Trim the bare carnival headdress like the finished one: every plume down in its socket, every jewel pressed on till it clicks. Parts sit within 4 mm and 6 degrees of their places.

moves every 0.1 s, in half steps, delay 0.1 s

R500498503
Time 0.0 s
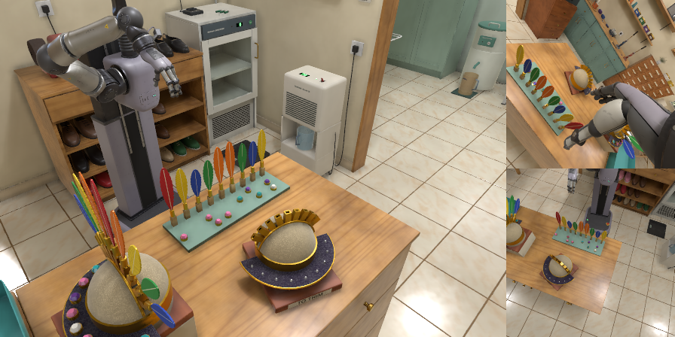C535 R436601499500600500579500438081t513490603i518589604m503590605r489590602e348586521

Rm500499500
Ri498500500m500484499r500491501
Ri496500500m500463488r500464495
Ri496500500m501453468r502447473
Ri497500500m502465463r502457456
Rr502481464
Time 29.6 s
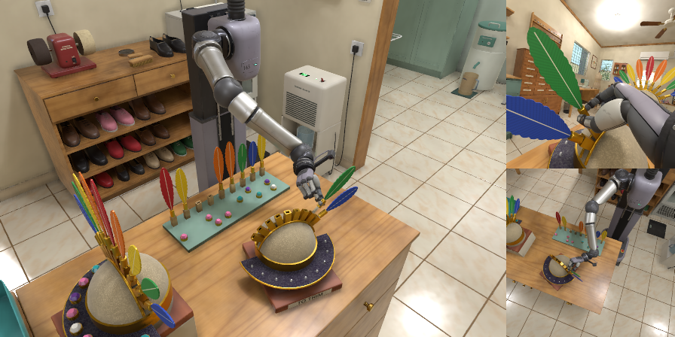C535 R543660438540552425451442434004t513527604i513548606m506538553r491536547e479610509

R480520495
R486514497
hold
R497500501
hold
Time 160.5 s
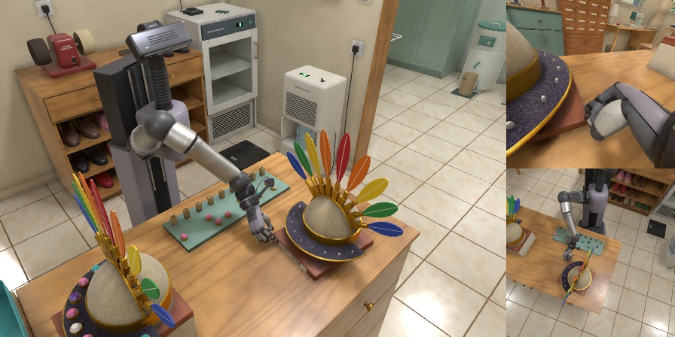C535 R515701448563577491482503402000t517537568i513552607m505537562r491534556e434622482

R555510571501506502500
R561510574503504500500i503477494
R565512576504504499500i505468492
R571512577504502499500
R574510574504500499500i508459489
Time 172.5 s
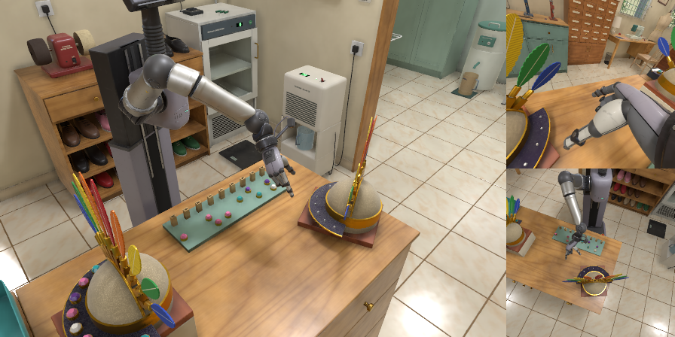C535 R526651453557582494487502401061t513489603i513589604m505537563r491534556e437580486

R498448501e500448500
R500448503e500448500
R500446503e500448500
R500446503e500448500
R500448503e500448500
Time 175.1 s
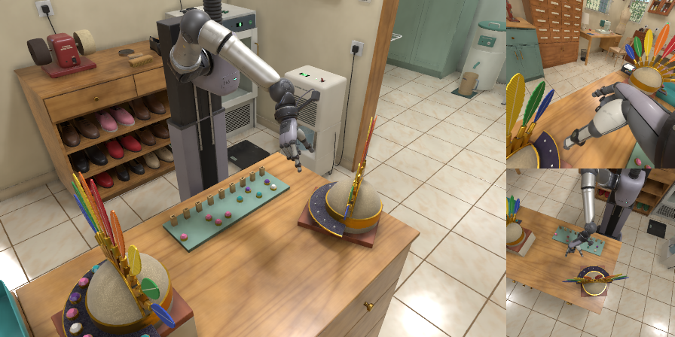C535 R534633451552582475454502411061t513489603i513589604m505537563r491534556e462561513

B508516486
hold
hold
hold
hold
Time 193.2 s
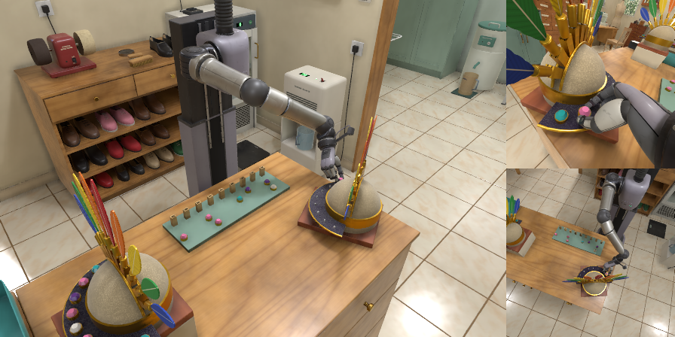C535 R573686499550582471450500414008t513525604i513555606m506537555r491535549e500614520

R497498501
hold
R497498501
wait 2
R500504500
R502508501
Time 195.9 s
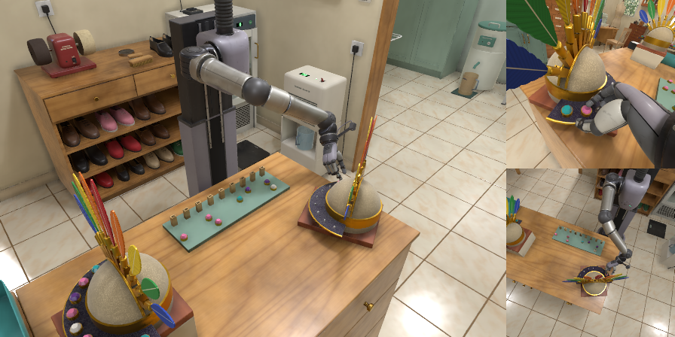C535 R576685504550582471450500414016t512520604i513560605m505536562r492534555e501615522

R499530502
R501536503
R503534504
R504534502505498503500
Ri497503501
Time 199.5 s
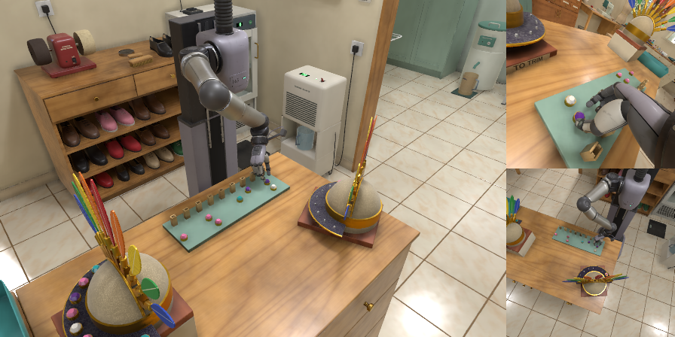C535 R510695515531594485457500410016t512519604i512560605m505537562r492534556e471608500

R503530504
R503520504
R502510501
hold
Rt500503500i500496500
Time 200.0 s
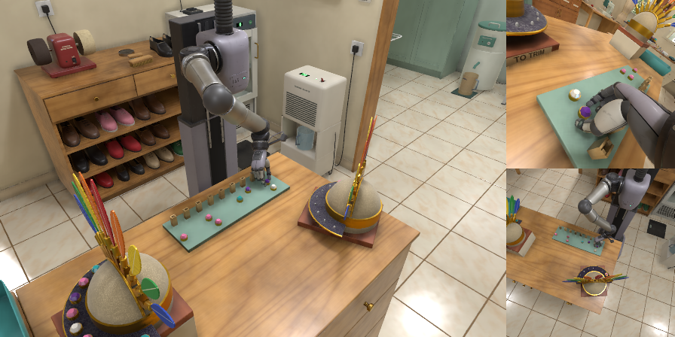C535 R511699515531594485457500410016t512520604i512560605m505537562r492534556e472611500

Rt500504500i500495500
Ri500495500
Rt500505500i500495500
Rt500505500i500495500
Rt500506500i500495500
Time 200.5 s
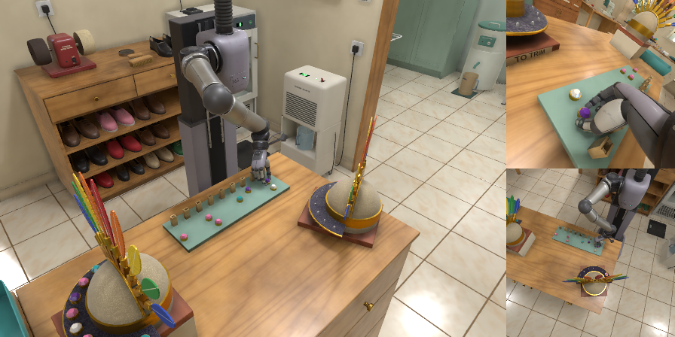C535 R511699515531594485458500409012t512521605i513554606m505537562r492534556e472611500

Rt500503499i500498499
Rt501507498i501495498m500500499r500500499
Rt501512497i501491497m500500497r500500497
Rt502514496i502490497
R500498500m500500497
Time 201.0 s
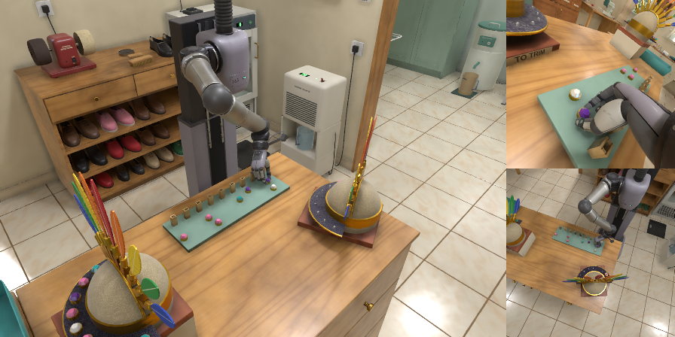C535 R511699515531594486458500409010t512521605i513551605m505537561r492534554e472611500

R504478497t501513497i502490497m500500497r500500498
R514454494t500511497i501491497r500500498
R543442487t500507499i500494499m500500497r500500498
R576446477t500505499i500495499r500500498
R603462469t501505499r500501498
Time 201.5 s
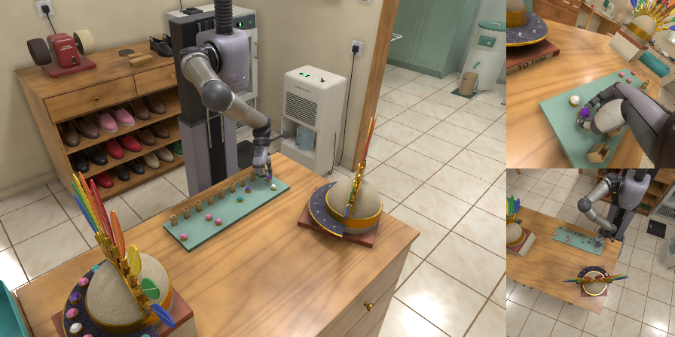C535 R514693514531594485457500410009t512523604i513552606m506537557r492534551e473605500

R616476464i501494498r500501499e542496518
R622480463t501506499
R620480462t501508498i501493497
R620478462t501509498i501492498m500500499r500501499
R618478461t501510497i502491497m500501498
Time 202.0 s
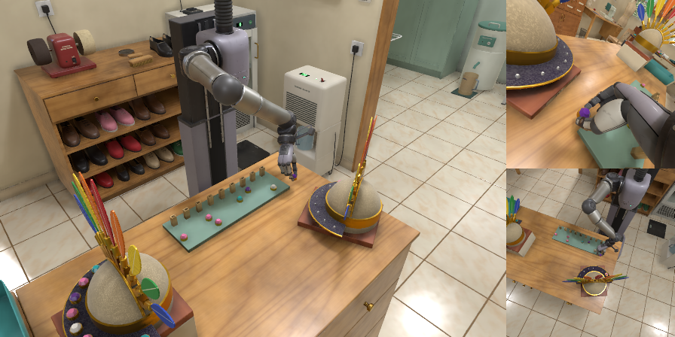C535 R539688505530594485457500410009t513522605i513552605m506537556r492535549e483605505

R614486461t501511497i502490497r500501498
R607492462t501512497i502488496m500501498
R588500467
R565502476
R537502486
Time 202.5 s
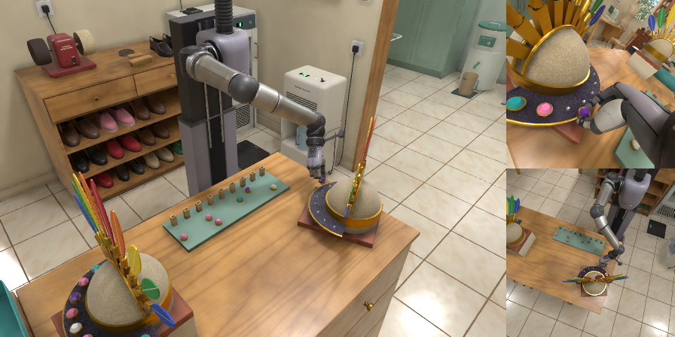C535 R561686497530594486457500410009t513523604i513552605m506538553r492536547e494609514

R517500493
Rt501508498i501492497
Rt500505499i500495499m500499501
Rm500499502r500500501
Rr500499502
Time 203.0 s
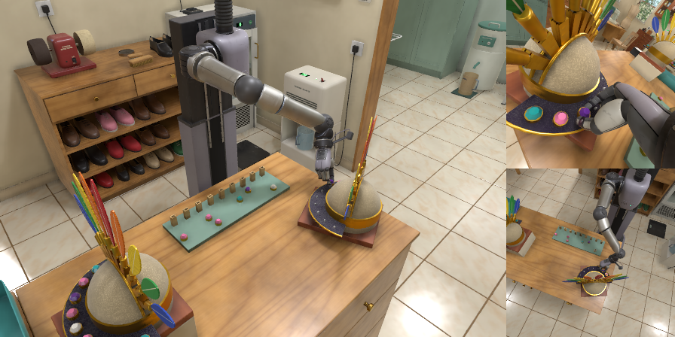C535 R565686496531594485457500410010t513523604i513553605m506538553r492536547e496610515

Rm500500502
hold
R497498501
hold
hold
hold
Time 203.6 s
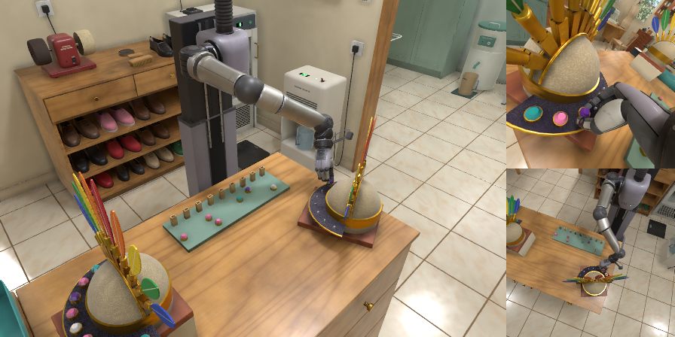C535 R564686496531594485457500410010t513523604i513553606m506537556r492535549e495610515

R499502502
R498506499
R498510499
R497512501t501504499i501495498
R499510502t500501500i500498500
Rt500499500i500501500
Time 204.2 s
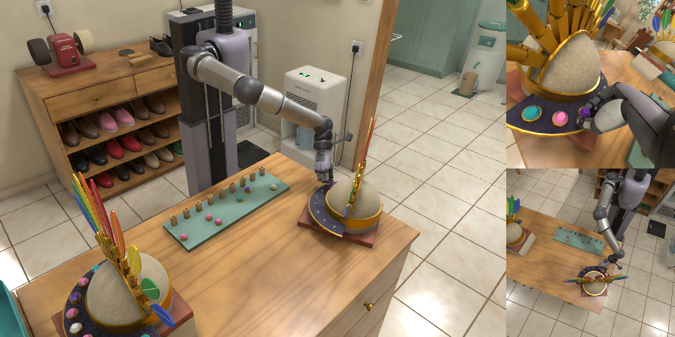C535 R564688495531594485457500410010t513522604i513552605m506537556r492535549e495611515

Rt500498500i500503500
Rt500497500i500504500
Rt500496500i500505500
Rt500498500i500505500m500500502r500499503
Rt500500499m500501503r500499504
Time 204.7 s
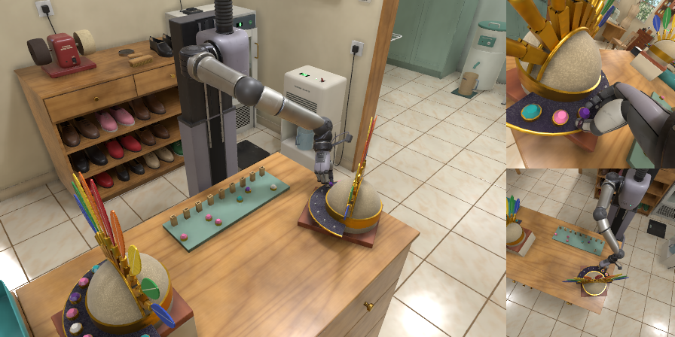C535 R564689495531594485457500410017t513518605i513557606m506537556r492535549e496611515

R501496503t500501500m500500505r500499505
R501482503
R501468507m500499503r500500502
R508466523r500500501
R513474539
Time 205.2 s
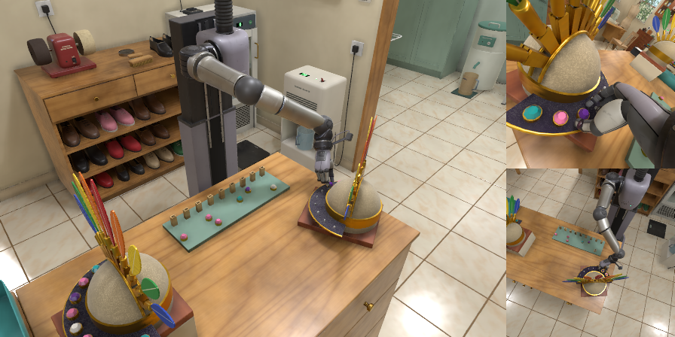C535 R564686496531594485458500409017t513519605i513560606m506537561r492534555e495609515

R514488537
R508500523m499500501
R502514508
R499524502
R499528502
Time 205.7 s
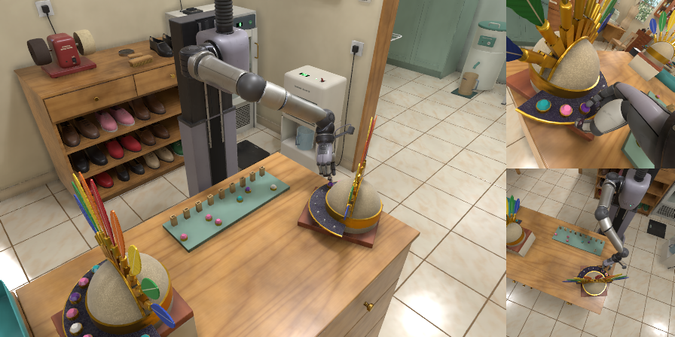C535 R566685501531594485457499410017t513519605i513560605m505537562r492534555e498609517

R501534503
R501534503i499501500
hold
Ri498502501
hold
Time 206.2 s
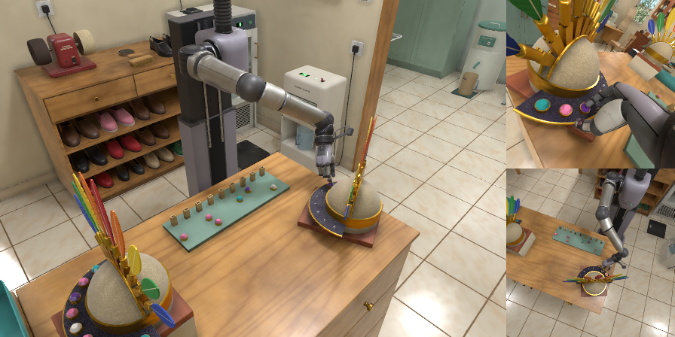C535 R566685500531593482457497410016t513519605i514558604m505537562r492534555e498610518

Ri497502502
Ri497503502
R501516503
R500490504
R479474493i497503501e473478470
R442466478506500501500
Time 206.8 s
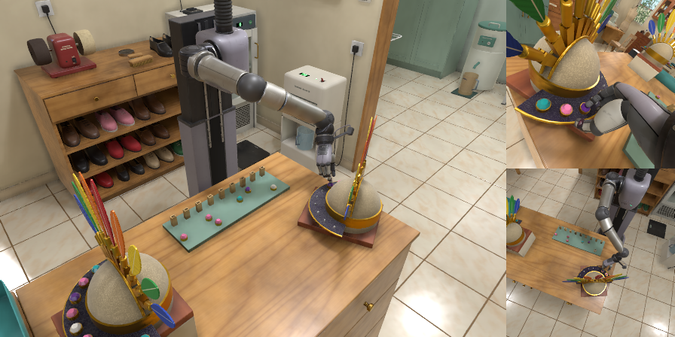C535 R566684501530594484458499409018t513519605i512561606m505537562r492534555e497609517

R406470464i500499500
R385490457504500502500i501498499
R378514453
R378526453503500504500
R376526452503500504500
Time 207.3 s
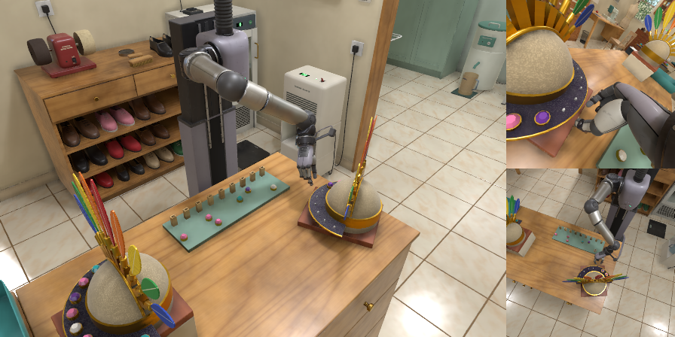C535 R543683492530595486458500409017t513519605i513560605m505537562r492534555e479602503

R376522452
R376518452500502504500e393492466
R376514452500502504500
R376514452
R376514452503500504500
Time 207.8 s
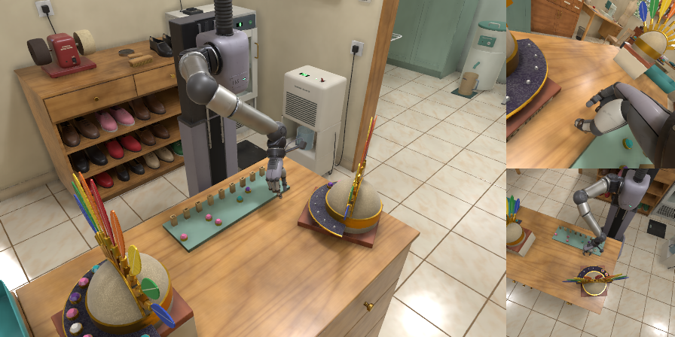C535 R517687481527595487457500410017t513519605i513560605m505537562r492534555e457600497

R375518454503500504500
R376518452
R376518452500500504500
R376516452e381510518
R379514454501500503500e387512526
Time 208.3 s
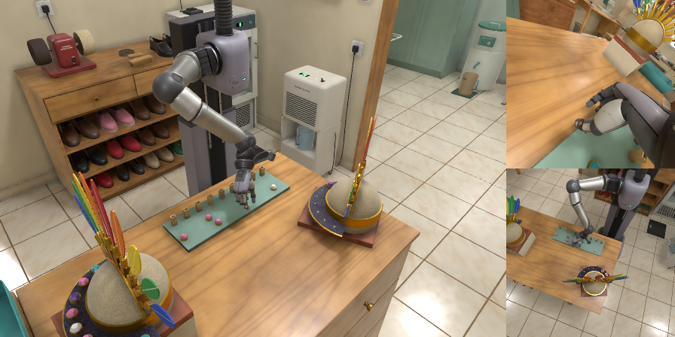C535 R491691470525596488457500409017t513519605i513560605m505537562r492534555e433600497

R387514458501500503500e393514531
R403512464501500503500e412518533
R423510470
R448506479
R472502489
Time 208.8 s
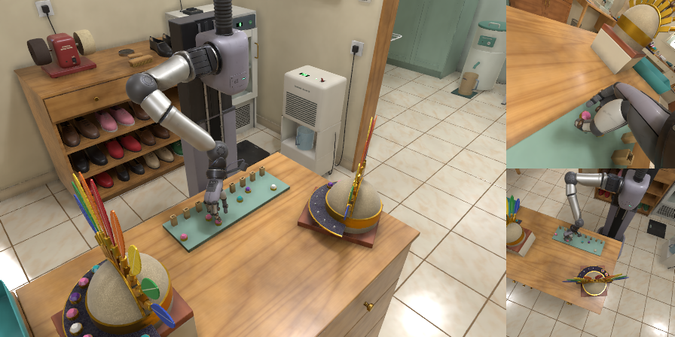C535 R471694463524596489457500409017t513519605i513560605m505537562r492534555e415603503

R490500497
hold
hold
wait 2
R501510503
R503522504
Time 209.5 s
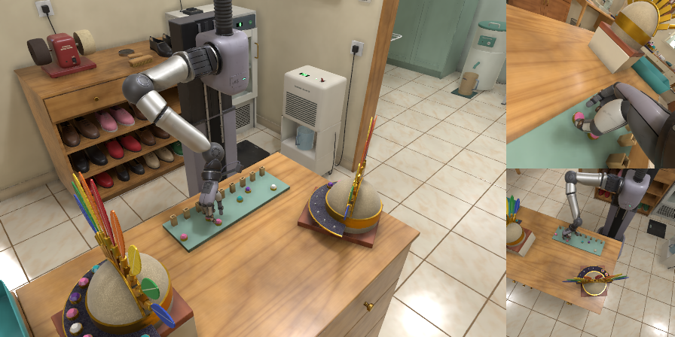C535 R469694462524596489457500410017t513519605i513560605m505537562r492534555e414604504

R502530505
R503530504
hold
R501510503
hold
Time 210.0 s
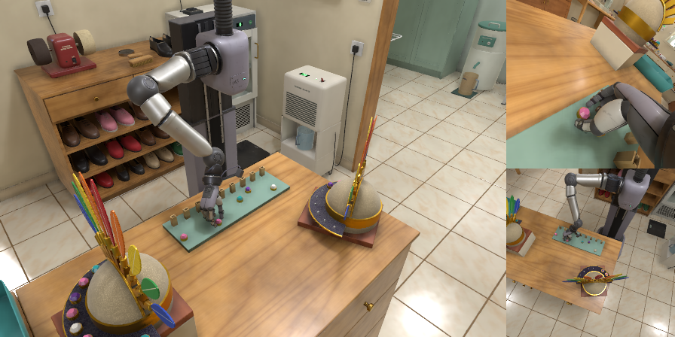C535 R470699463524596489457500410017t513519605i513560605m505537562r492534555e418604502

Rt500504500i500496500
Rt500505500i500495500
Rt500505500i500495500
Rt500506500i500495500
Rt499506500i500495500
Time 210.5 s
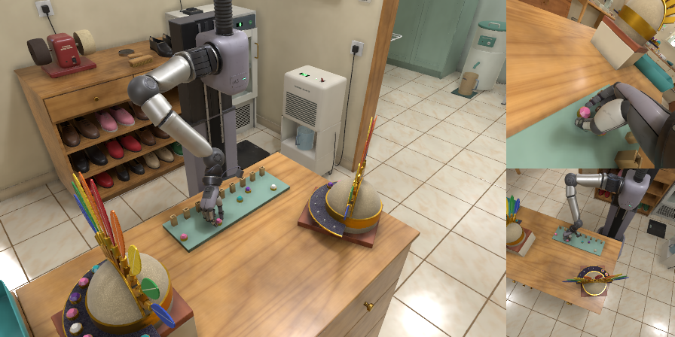C535 R470699463524596489457500410012t513521605i513555606m505537562r492534555e418604502

Rt500503499i500498499
Rt500508498i501494498m500500499r500500499
Rt500512496i501490497m500500497r500500498
R502496501t501514496i502490497
R508476502i502489497m500500497r500500498
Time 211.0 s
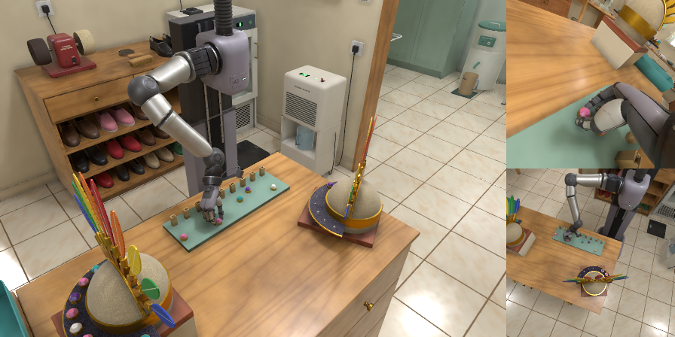C535 R469700463524596489457500410009t513523605i513553605m505537561r492534554e418604502

R520454509t500510497i501490497m500500497r500500498
R551444518t500506499i500494499r500500498
R583452531t500505499i500495499m500500497r500500498
R612470537r500501498e597478466
R623486541501500503500e618486465
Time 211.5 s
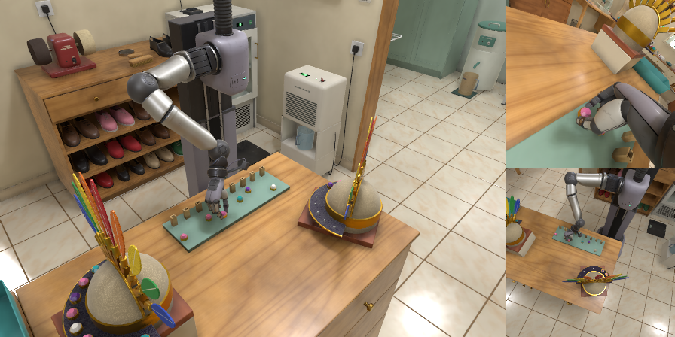C535 R478691466524596489457500410010t513523604i513554606m505537556r492534551e424600500

R628494545e626494472
R628492545t500507499i501493498e623500482
R625488546t501506499
R626484544t501508498
R624482543t501509498i501492498m500500499r500501499
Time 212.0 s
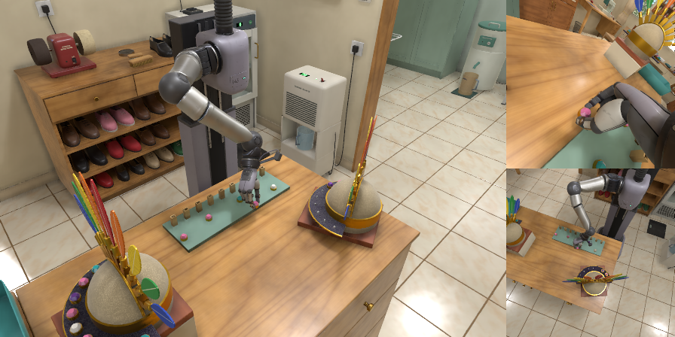C535 R505689474523597489457500410010t513523605i513553605m505537556r492535550e450600496

R626484544t501506499i501495499
R626484544t500507498i501493498
R625484546t500508498i501492498
R624484543t500509498i501491497m500501499r500500499
R622488542t501510498i502490497
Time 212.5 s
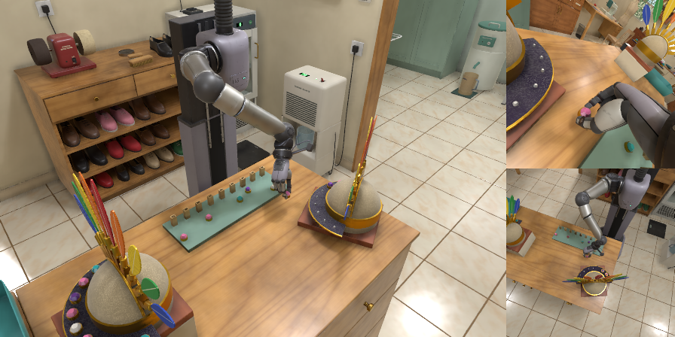C535 R531686483523597489457500410009t513523605i513553606m505537555r492536549e473601501

R612494537t501511497i502489496m500501499r500500499
R599500532t502512497m500500499r500501499
R580502524
R563504518
R539502512499500497500
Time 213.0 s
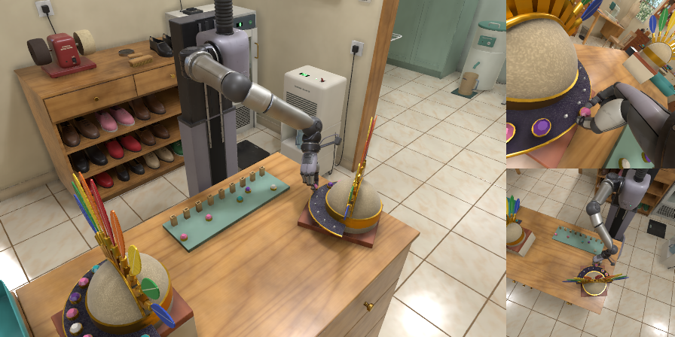C535 R553686490523597489457500410009t513523605i513553605m505538553r492537547e489606510

Rt500510497i501491497
Rt500507498i500495499
Rt500505499i500496499m500500501r500499501
Rm500500502
Ri501494499r500499502
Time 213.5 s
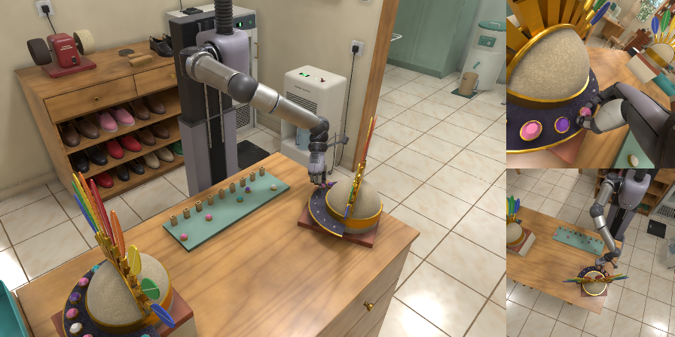C535 R556686491524597489457500410010t513523605i513554605m505538554r492536548e491607511

R500498500
R502500496
R503504495
R502506496
R500508500
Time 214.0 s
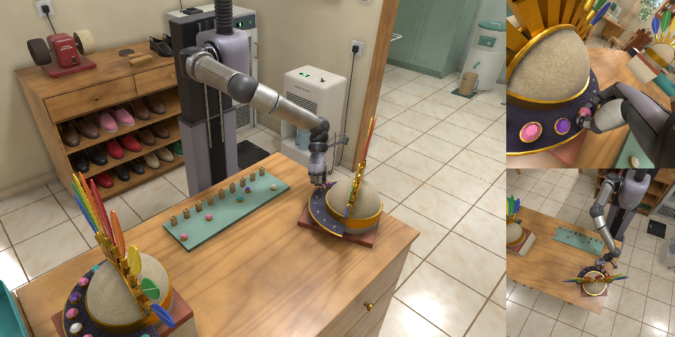C535 R557687490524597489457500410010t513523605i513554606m505538555r492535549e491607511

R499510502
R499510502t500503499i500497499
Rt500501500i500499500
R499502502t500499500i500502500
Rt500497500i500503500
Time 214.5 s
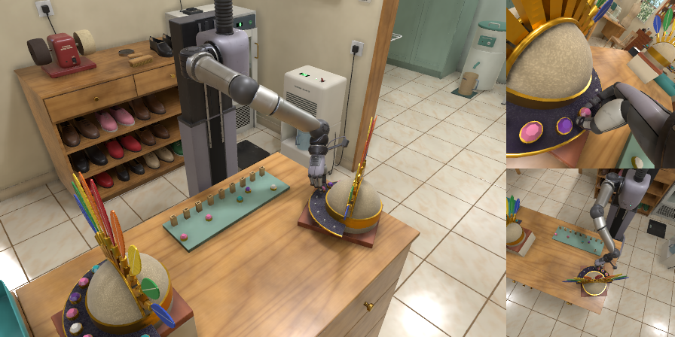C535 R557689490524597489457500410011t513522605i513554606m505538555r492535549e492609512

Rt500496500i500504500
Rt500496500i500504500
Rt500499500i500504500m500499502r500499502
Ri500502500m500499503r500499504
Rm500500505r500499504
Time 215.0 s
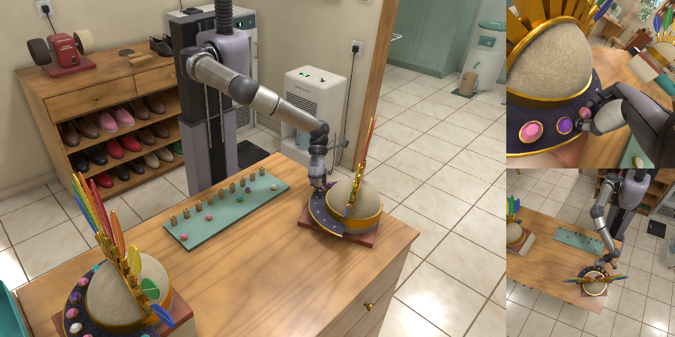C535 R557689490524597489457500410018t513518605i513560606m505537556r492535551e492609512

Rm500500505r500499504
R501488503m500500502
R501474503m500500502e496488495
R504464514e496486495
R510468532
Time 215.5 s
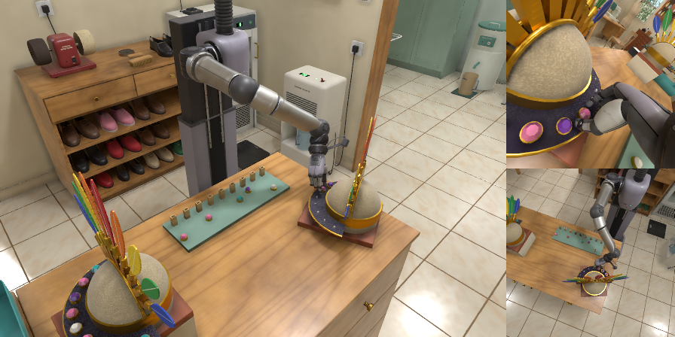C535 R557687490524597489457500410017t513519605i513560606m505537561r492533555e491607511

R512482538m500500501
R511494531
R504508514
R502520505
R499528502
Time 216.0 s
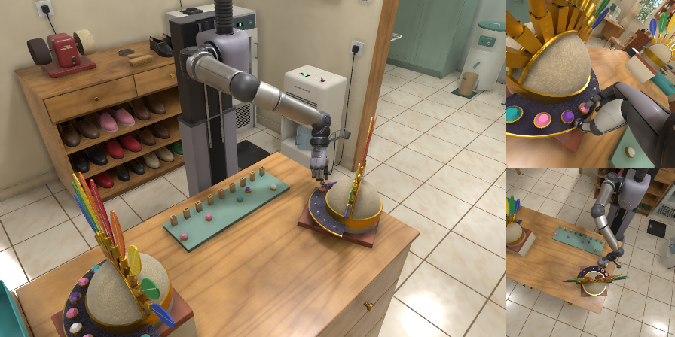C535 R559684495524596489457500410017t513519605i513560606m505537562r492533555e493607513

R500532504
R500536504
Ri499501500
R501534503
hold
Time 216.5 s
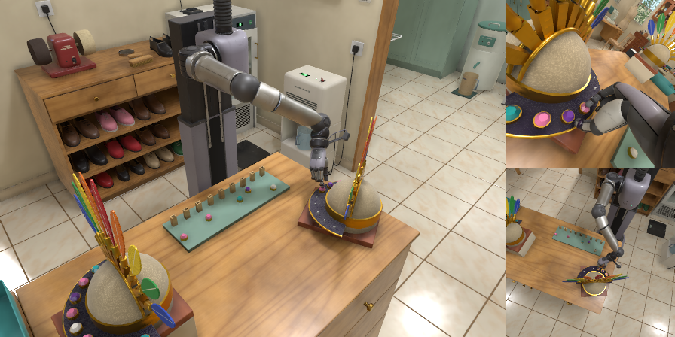C535 R558685495524596486457498410016t513519605i514559604m505537562r492533555e494608513

hold
Ri498502502
R502526505
R502504505
R494484506508498502500i498503502
R467476512505492498500
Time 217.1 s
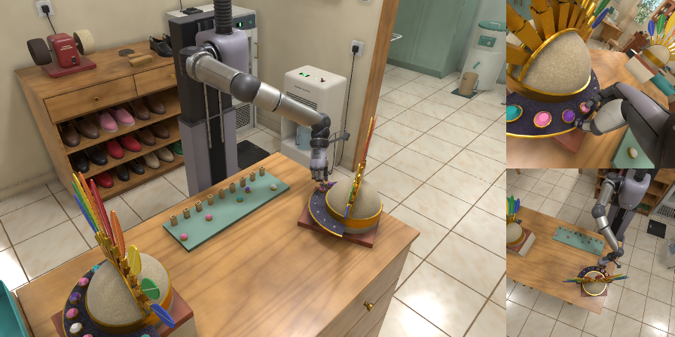C535 R559685495523596487457499409017t513519605i513560606m505537562r492533555e493607513

R432476518502484496500
R402498527499478493500i501499500
R388524531499474493500i501498499
R385540534499474493500
R382542535500472496500e417500460
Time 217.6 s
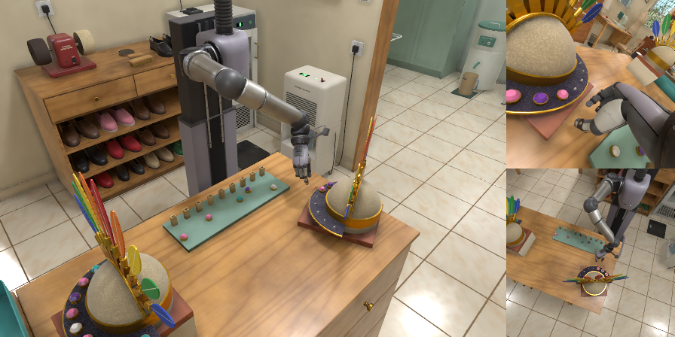C535 R540686500529595491471500404017t513519605i513560606m505537562r492533555e479601503

R382538535500472496500e417504465
R385536534500474496500e418508470
R403530530498478495500
R426522524500484496500
R456512515499490497500
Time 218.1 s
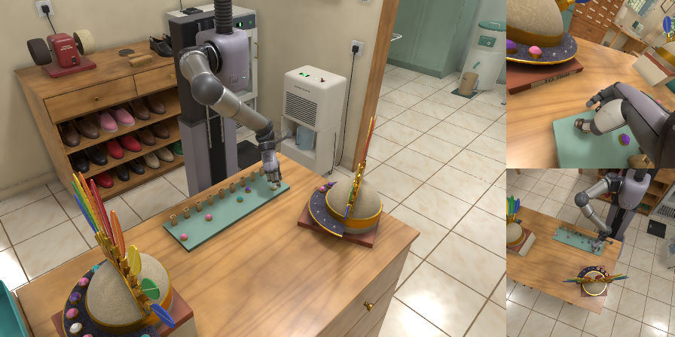C535 R518693506534594496489500401017t513519605i513560605m505537562r492533555e463602498

hold
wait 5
R502500501
hold
hold
hold
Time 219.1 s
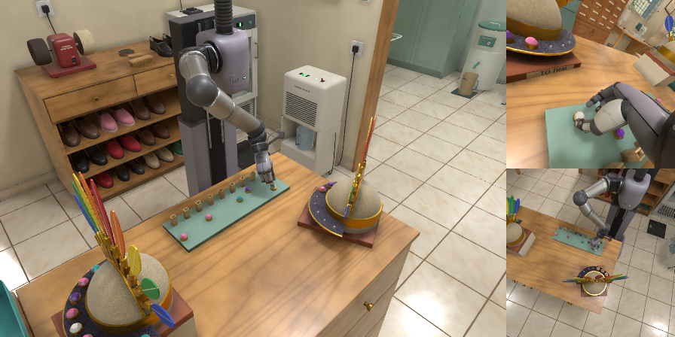C535 R516694507534594497491500400017t513519605i513560605m505537562r492533555e461602497

R501510503
R503522504
R503530504
R503530504
R501520503
R501510503
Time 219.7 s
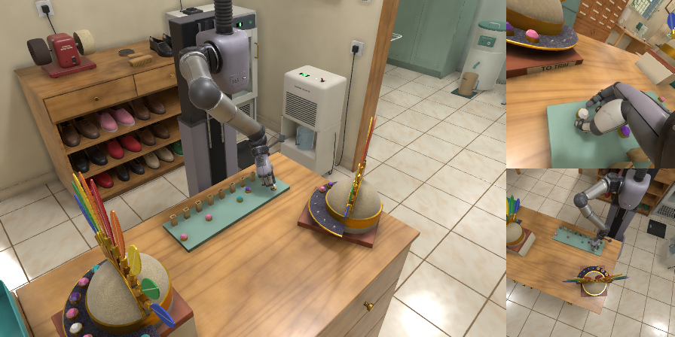C535 R516699507534594497491500400017t513519605i513560605m505537562r492533555e464606498

hold
Rt500505500i500495500
Rt500506500
Ri500494500
Rt499507500i500494500
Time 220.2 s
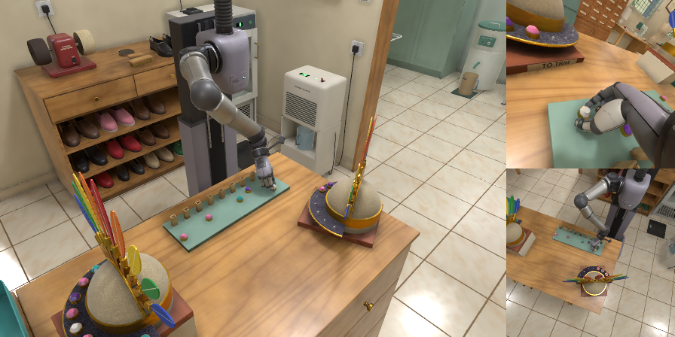C535 R516699507534594497491500400012t513521605i513556606m505537562r492533555e464606498

Rt499507500i500494500
Rt500505499i501496499
Rt500509497i501493497m500500498r500500499
Rt501514495i502489496m500500497r500500497
R501496498
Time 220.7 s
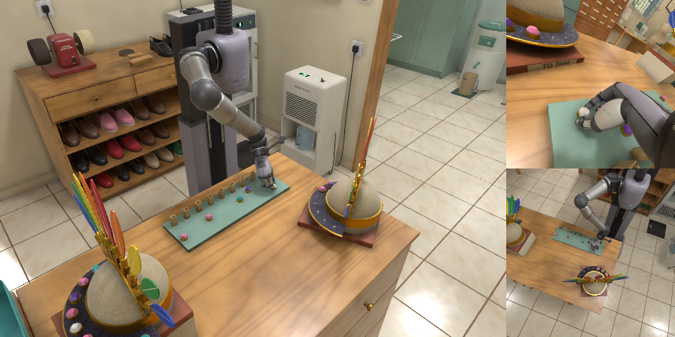C535 R516699507534594497491500400010t513523605i513553605m505537561r492534555e464606498

R506472497t501514496i502489497m500500497
R516448491t501510498i501492498r500500498
R547442471t501506499i501494499m500500497r500500498
R578450447e517466507
R604462428m500500498r500501499e533478511
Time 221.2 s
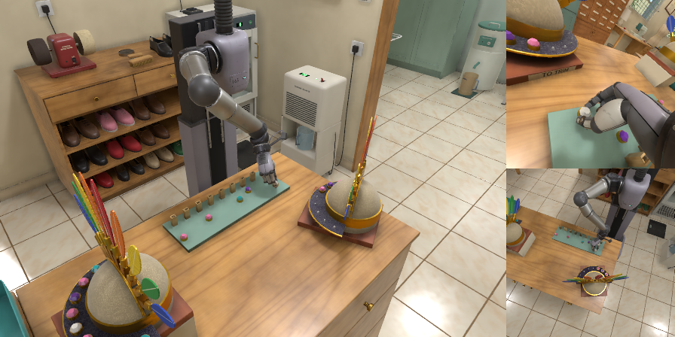C535 R520692504534594497491500400009t513524605i513554606m505537557r492534551e464600498

R612468421i500493498e543490514
R615472421e548496516
R611476423t501508498i501492497r500501499e553504519
R596484435t501509497i501491497e553514519
R575492452t501510497m500501499r500501498
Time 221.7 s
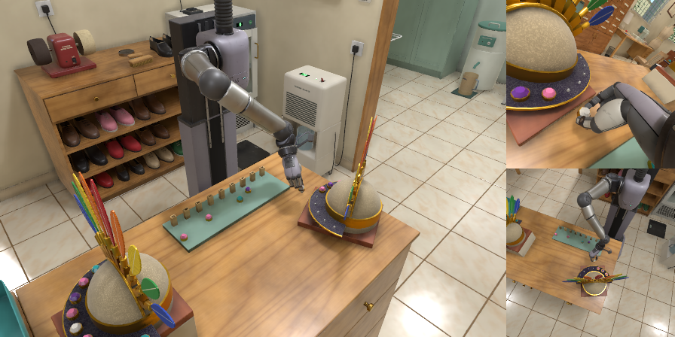C535 R543687487534594497491500400009t513524605i513553605m505537556r492535550e474599501

R546496473t501511497i501490497m500501498
Rt501512497i502488497r500501498
R506498497t501509498i501492498m500500498
Rt501506499i501494499m500499500r499500500
Ri501494498m500499501r500499501
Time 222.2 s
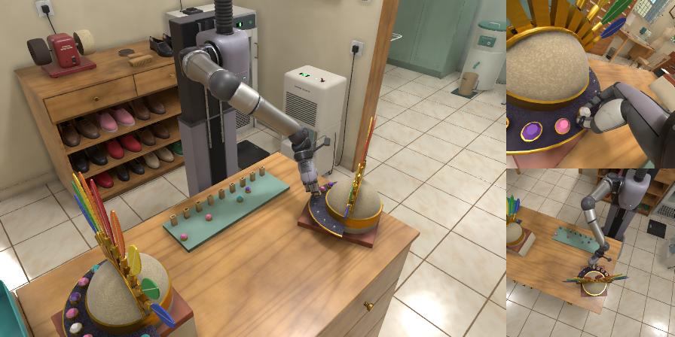C535 R551686482534594497491500400009t513524605i513553606m505538553r492536547e478601503

Rm500500502r500499502
R499500502m500500502
R497504501
R497510501
R499514502
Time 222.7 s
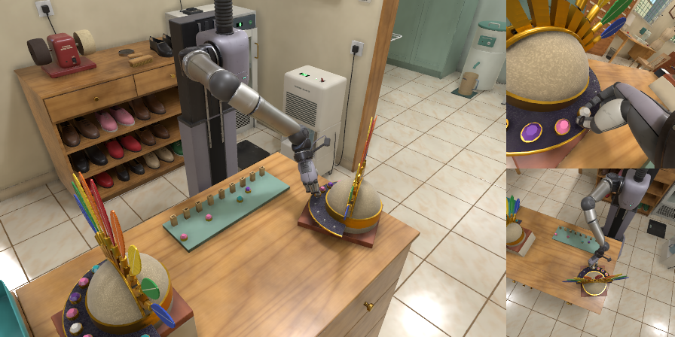C535 R551687482534594497491500400009t513523605i513553605m505537556r491535549e478601503

R499512502t500503499i500497499
Rt500499500i500499500
Rt500498500i500501500
Rt500498500i500503500
Rt500497500i500504500
